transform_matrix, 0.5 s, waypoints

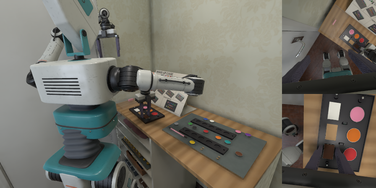R 343 -222 29, 8 8 -99, 68 -73 0, 42. L 439 37 435, 0 0 -100, 0 -100 0, 128. Base. Camera -470 -430 480, 91 26 -33, 25 -97 -7
right matrix: 0.725 0.684 0.076 0.343 0.680 -0.729 0.075 -0.222 0.107 -0.003 -0.994 0.029; gripper: 0.042
left matrix: 1.000 0.001 -0.002 0.439 0.001 -1.000 0.000 0.037 -0.002 0.000 -1.000 0.435; gripper: 0.128
base: 0.000 0.000 0.000

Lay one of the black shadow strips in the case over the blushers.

right matrix: 0.716 0.694 0.074 0.317 0.690 -0.720 0.077 -0.286 0.107 -0.004 -0.994 0.076; gripper: 0.059
left matrix: 1.000 0.001 0.001 0.439 0.001 -1.000 -0.001 0.038 0.001 0.001 -1.000 0.435
